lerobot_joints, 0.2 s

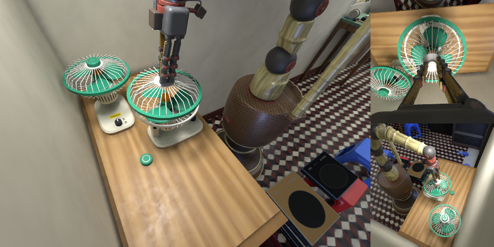R joints -11 3 17 82 0 70 0, 603 116 315, 13 3 -99, -20 98 0, 24. Torso joints 110. Camera 690 545 614, -23 -59 -78, -95 30 5
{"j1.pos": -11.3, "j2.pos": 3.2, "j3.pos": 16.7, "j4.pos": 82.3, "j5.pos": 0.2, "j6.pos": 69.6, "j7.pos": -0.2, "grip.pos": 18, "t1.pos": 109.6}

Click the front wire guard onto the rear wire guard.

{"j1.pos": -11.4, "j2.pos": 3.6, "j3.pos": 17.2, "j4.pos": 82.6, "j5.pos": 0.2, "j6.pos": 69.3, "j7.pos": 0.4, "grip.pos": 13, "t1.pos": 109.6}
